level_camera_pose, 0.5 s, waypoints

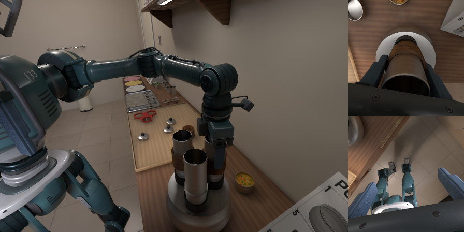R -222 120 109, 0 100 0, -31 0 -95, 110. L 86 315 341, 0 100 1, 7 1 -100, 65. Base. Camera 1364, -4 48 88, 100 8 0
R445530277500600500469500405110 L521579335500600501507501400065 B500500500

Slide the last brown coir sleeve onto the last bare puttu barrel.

L521579335500600501507501400076
